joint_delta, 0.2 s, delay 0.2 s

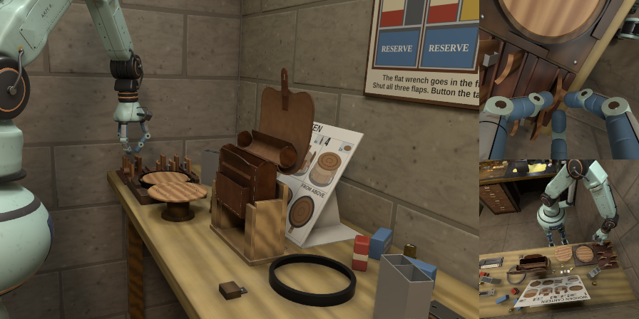R joints -36 29 106 -10 37 -120, 385 287 101, 5 0 -100, -96 27 -4, 15, tips 0 -16 144, 13 7 144, -13 7 144. Torso joints 278. Base. Camera -121 -909 377, 60 77 -23, 79 -61 4

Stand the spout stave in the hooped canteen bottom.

R485546442523536460510t500495503i505503503m495503503 B500500500
